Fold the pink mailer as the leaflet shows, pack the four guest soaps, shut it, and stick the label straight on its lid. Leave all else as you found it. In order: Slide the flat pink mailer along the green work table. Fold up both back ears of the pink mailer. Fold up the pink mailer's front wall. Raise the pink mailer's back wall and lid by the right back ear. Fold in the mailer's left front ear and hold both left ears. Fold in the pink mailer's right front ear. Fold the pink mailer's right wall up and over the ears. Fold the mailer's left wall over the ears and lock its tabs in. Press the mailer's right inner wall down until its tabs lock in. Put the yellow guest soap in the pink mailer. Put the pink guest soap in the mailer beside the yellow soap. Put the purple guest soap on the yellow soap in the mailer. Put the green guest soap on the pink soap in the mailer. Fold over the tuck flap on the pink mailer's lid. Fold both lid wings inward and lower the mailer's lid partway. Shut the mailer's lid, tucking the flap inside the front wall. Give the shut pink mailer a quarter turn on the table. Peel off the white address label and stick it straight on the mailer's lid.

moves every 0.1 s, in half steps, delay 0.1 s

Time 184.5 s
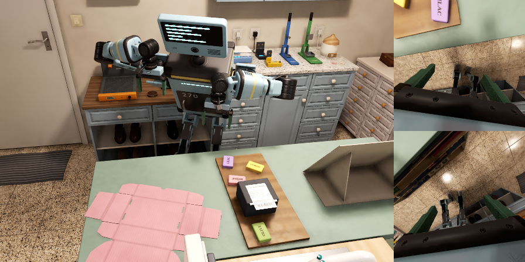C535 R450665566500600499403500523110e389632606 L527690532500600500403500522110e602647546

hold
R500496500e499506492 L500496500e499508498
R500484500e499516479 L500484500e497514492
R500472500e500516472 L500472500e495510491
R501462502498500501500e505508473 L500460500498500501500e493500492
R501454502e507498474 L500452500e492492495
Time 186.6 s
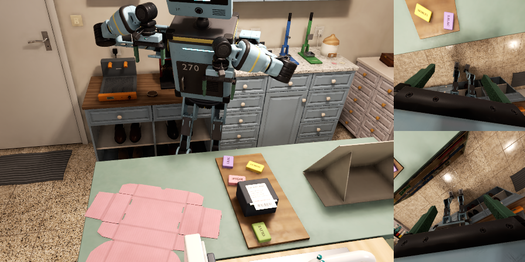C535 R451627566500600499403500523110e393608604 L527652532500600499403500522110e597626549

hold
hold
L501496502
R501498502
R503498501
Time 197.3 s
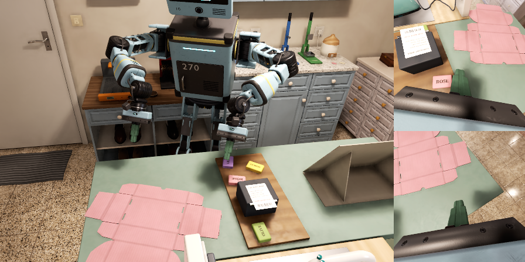C535 R439686492486586451403498524000e410619587 L533686464480576438406504534000e599621551

R510516488 L494516489
L500498500
R499496503498500501500
hold
hold
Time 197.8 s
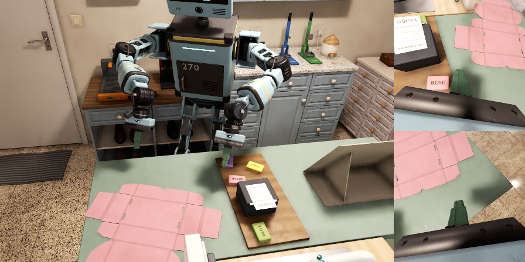C535 R442690490487588455404500529000e418625583 L532690462481578440405500530000e593625549

hold
B502499500
B508497502
B518493504
B528488507
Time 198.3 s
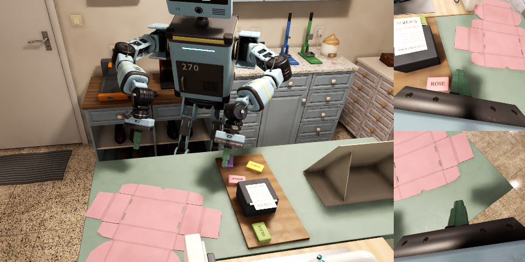C535 R442689489486588455404500529000e417625581 L532689461481578440405500530000e592625547

B538484509
B547481510
B553479512
B556477513
B559476514
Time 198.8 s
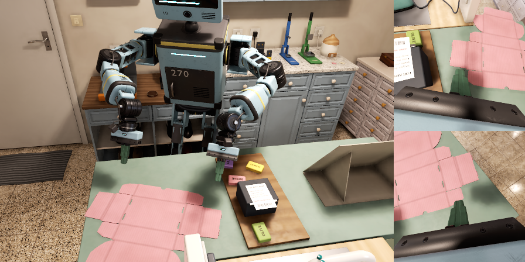C535 R432690463488588454403500525000e406625558 L524690439484578440403500526000e582625531

B560476513
B558477513
B555478513
B550480512
B543483510
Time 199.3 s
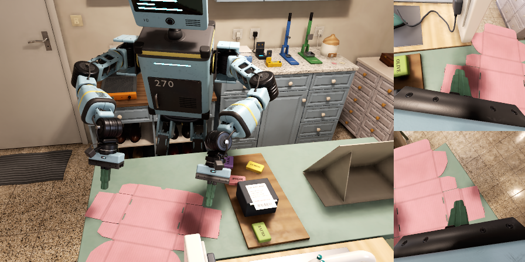C535 R423690433491588454402500520000e391625524 L515690414487578439402500521000e568625506

B535486508
B526489506
B515494503
B506498501
hold
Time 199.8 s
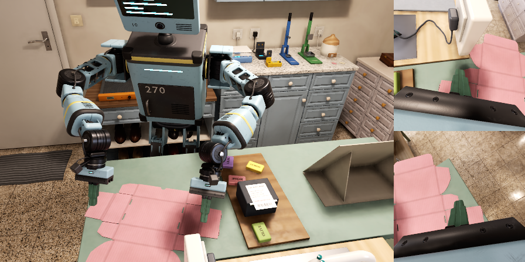C535 R418691414492588454402500517000e384625505 L511690398488578439402500519000e561625492

hold
hold
hold
hold
hold
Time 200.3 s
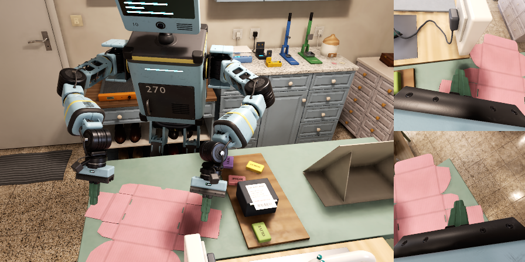C535 R418690415492588454402500517000e384625505 L511690398488578439402500519000e562625492

R499506503 L500506500
R491542505 L494542502
R483580506500502500500 L488582502502498499500
R485600506 L490600502504498499500
R491592503e508546497 L494592500e474546493
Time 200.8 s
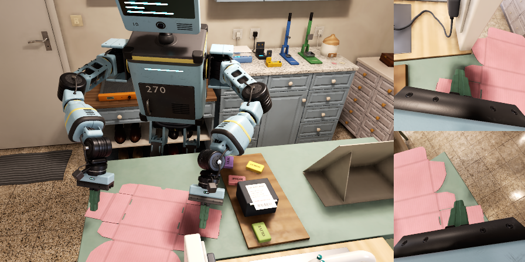C535 R416702416491588454402500518000e383630505 L510702399489579440402500518000e559630491

R497566503 L499566503
R500534500 L501536502
R501520502 L500520500
R501518502 L500518500
R499510498 L500510500
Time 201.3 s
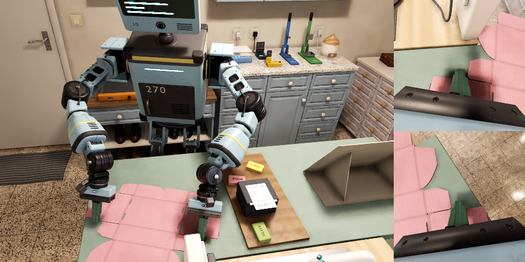C535 R416715417491588454402500518000e385639505 L509715399489579440402500518000e555639489

hold
hold
R503504503 L498506507
R506502511 L495502515
R501502521 L489502528
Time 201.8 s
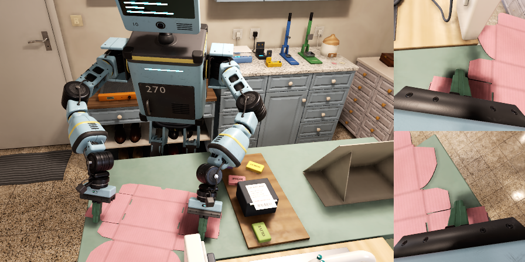C535 R416715417491588453402500518000e385639505 L509715399489578439402500518000e555639490

R493502534502498499500 L484500542503498501500
R479502546502496499500 L478500557e518484504
R471502553502496499500e444474521 L473500565500496500500e519484506
R465502562502496499500 L470500575500496500500e519490506
R463502569503496501500 L468500582502496499500e517494506
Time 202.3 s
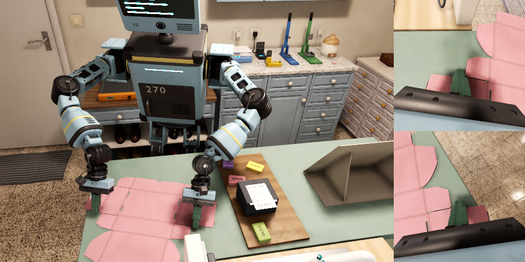C535 R412715426493588453401500516000e375635508 L505715411490579439401500516000e560636491

R465502566503496501500 L469500579502496499500e510496505
R470502558502496499500 L472500570500496500500e505498502
R476502545 L479500553500496500500
R482498532501498502500 L486496537
R486474509 L495474510504500501500
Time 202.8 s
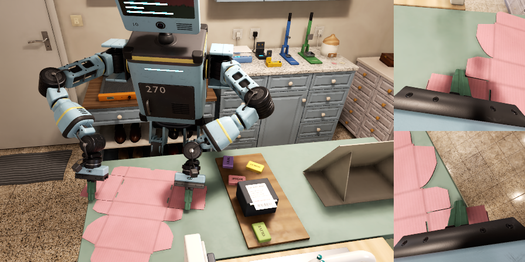C535 R404715443495588453401501512000e360630516 L497715431493579439401500511000e563635492

R487452488502500499500 L502452487508500499500
R493460486512500498500 L503462486518500498500
R498482494523500498500 L500486494528500496500
R503492497525500497500 L498494494533500496500
R502494495525500497500 L499494496533500496500e471486489
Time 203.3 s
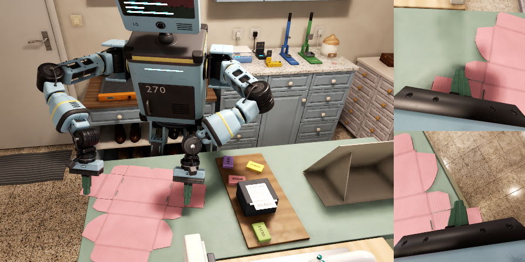C535 R401707442495593463401500512000e359626517 L496708430495588453401500511000e562629491

R502494495525500497500 L499494496532500495500
R503492497526500497500 L499494496532500495500
R502490495526500497500e534502481 L497494497533500496500
R502492495525500497500 L497494497533500496500
R502492495525500497500 L497492497533500496500
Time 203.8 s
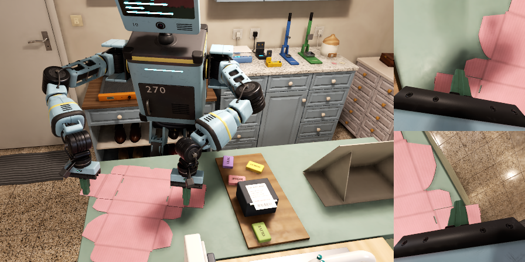C535 R402705441498599486401500512000e366627513 L496705429498598482401500511000e553629489

R501494497523500498500 L497494499531500497500
R501494497515500499500 L497496499518500498500
hold
L502500499
L502498499500500500500
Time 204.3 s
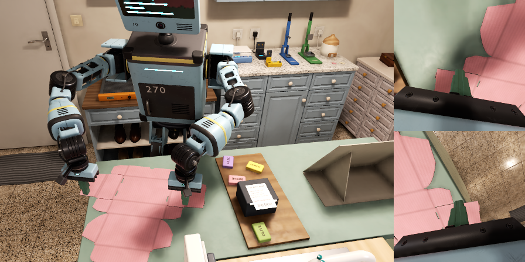C535 R402704440500600500401500512000e374629509 L495704429500600500401500511000e543632487

hold
hold
R507536502500502500500 L501536497
R515566501 L504566499
R513562502 L502564499
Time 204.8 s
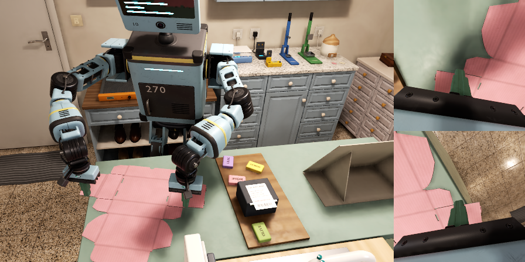C535 R403709441500600500401500513000e374631508 L496709428500600500401500511000e542633487

R506532498 L499534498e489512500
R500520500 L498520501
R501518502 L498516501
L500512500
L500508500
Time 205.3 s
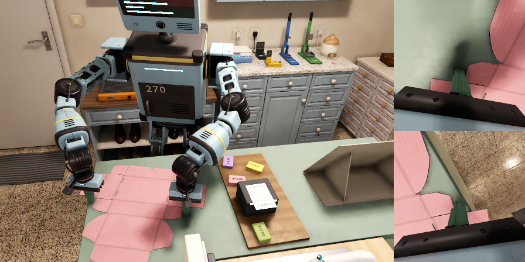C535 R404717440500600500401500513000e377637507 L496717428500600500401500511000e540639487

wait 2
R506504500 L494506500
R512502498 L488504502
R516502498 L484502502
R516500498499500496500 L482500502501502504500
R510494498497500486500e486492503 L488494502502502512500
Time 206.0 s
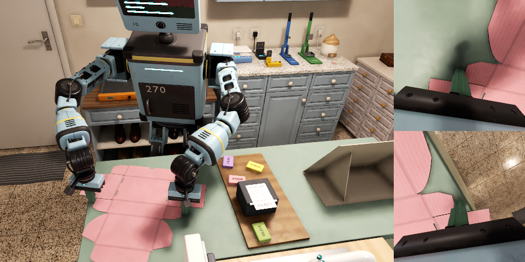C535 R406717440499600500401499513000e378637507 L494717428501600500401501511000e539639487

R510486498497500475500e474496510 L488486502503500525500
R514476497496500472500 L485474501502500529500
R516468498497500474500 L482466502504500528500
R525462499498498482500 L474462505502502518500
R529464498499498492500 L472464506
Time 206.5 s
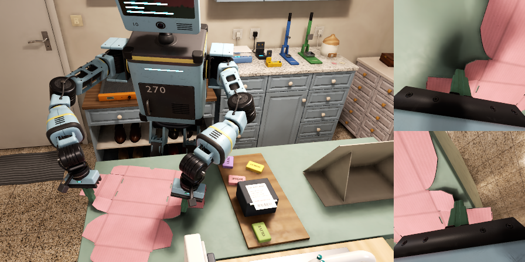C535 R407712440517599497402517513000e371637510 L493712428483598502402483511000e547639488

R509486501501500504500 L491484503501502496500
R484516504502500512500 L517516500500500487500
R475536503502500510500 L525538497498500490500
R484540502502500506500 L516542498500500494500
R498528501500500500500 L500528500500500500500
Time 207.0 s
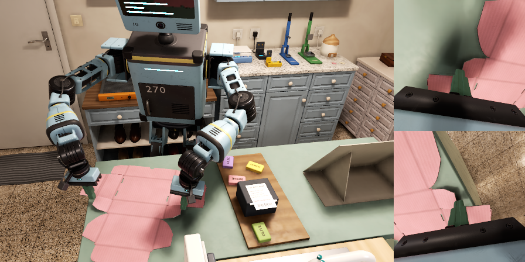C535 R406711440514599498402514513000e371636510 L494712428486599501402486512000e546638488

R515508499498500494500 L485506501500500506500
R521488499498500490500 L480488503502500512500e502494499
R527476499499500485500e496490501 L474476503501500515500
R539472496498498482500 L462472506502500516500
R549476495497498480500 L451474507503500520500
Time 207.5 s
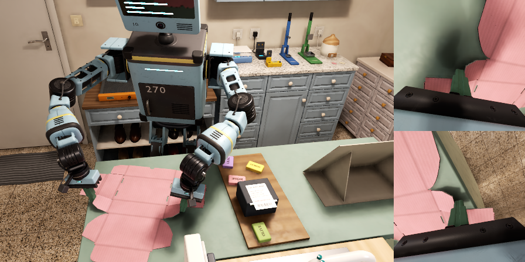C535 R408712440519598497403519513000e371637510 L492712429481598502402481511000e546639488

R557486494499500479500 L445486507503500520500
R550484490498502484500 L452484503502500516500
R549488493 L453486505
R547500495500500500500 L453498506500500500500
R547514495501500504500 L451514507501500496500
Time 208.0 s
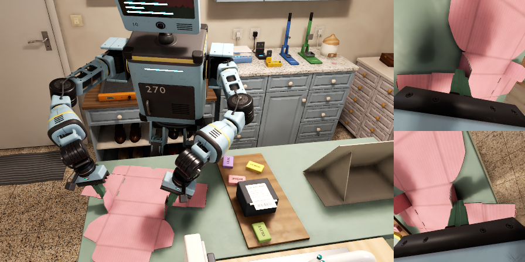C535 R421707438533594495406533513000e373638509 L479707430467594504406467511000e544640487

R542524493501500508500 L457524505499500492500
R532530495502500510500e541504485 L467530504499500492500
R525530497501500508500e536504487 L475530503497500492500
R515522499500500506500 L486524503497500492500
R506512498499500504500 L494512500
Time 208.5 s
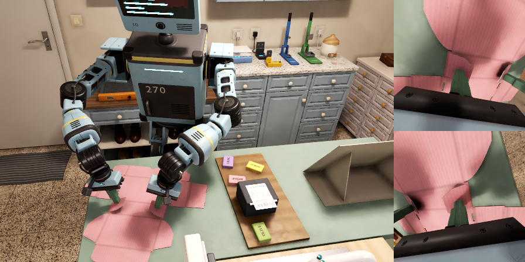C535 R431713437526596497404526513000e383639505 L469713431474596503404473511000e532643487

R502506499 L496506501501500497500
L498504501
hold
hold
hold
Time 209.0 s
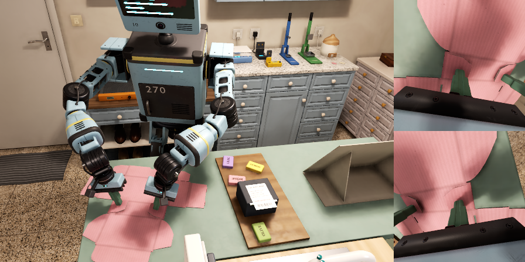C535 R432714437524597497404525513000e385640505 L468715431476597503404476511000e530643487

R500502500
R498480501501500502500 L504480499e506482498
R492438501 L508444499499500498500e516460496
R490420514499500504500 L504424505497500499500e525450497
R493436545500500506500 L493434515495498504500e532458499
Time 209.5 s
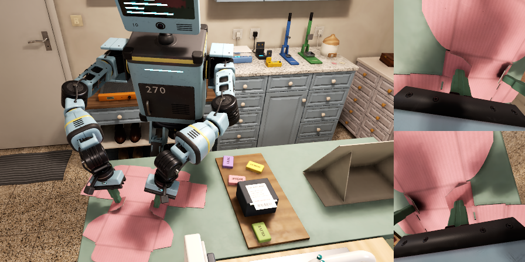C535 R431708437523597497404524513000e384636505 L469709431477597503403476511000e531639486

R496468572500500506500 L480462527491496512500e543474501
R502486587498500505500 L463488539489494521500e550490503
R505504596498500505500 L455506546488494526500e548504504
R508506597 L452508550489494528500e542508504
R512506591499494504500 L451508548487492528500e536508506
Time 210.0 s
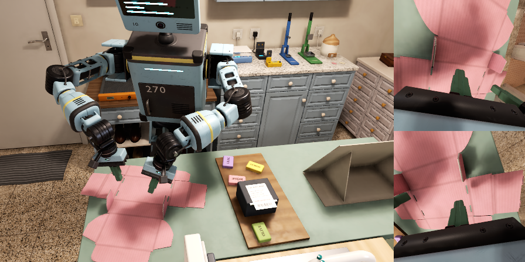C535 R431699453518598495403519513000e369624511 L463700438466594495406467510000e543633487

R517508577501480508500 L455510544487492528500e530510506
R522512565502470510500 L464526536492496524500e517518505
R523516564502468512500 L479556525497498514500
R525514561502468512500 L491564510498498505500
R525514561502466510500 L495550504
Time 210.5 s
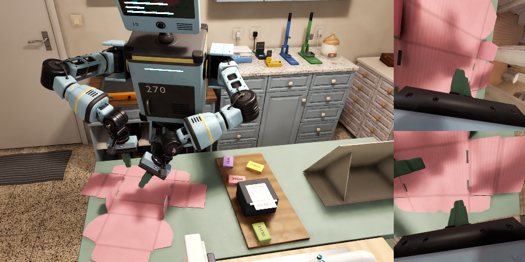C535 R435702476512599496401512497000e367619513 L451706450446582483416446510000e548638488

R524512559502466510500 L498532501
R524512559502468512500 L500526500
R527522550502468510500 L502522499
R528540535501466504500e540514481
R520538520501474502500e529516485
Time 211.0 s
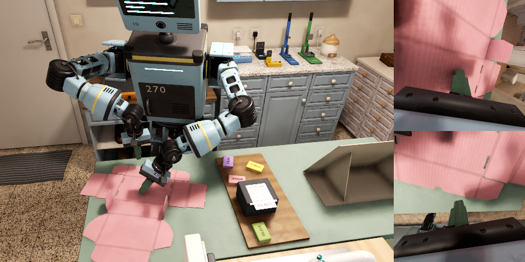C535 R443706493501600499407501463000e375619509 L450716451444581481417445510000e547643488

R510518505e512508493
R502504499500498500500
hold
hold
hold
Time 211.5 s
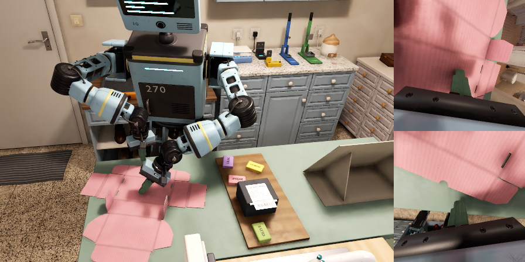C535 R446712496500600500412500452000e379621507 L450716451444581482417445510000e547643488

R499498496
R498498494
hold
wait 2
R501514496 L502524499
R502526495 L502530499
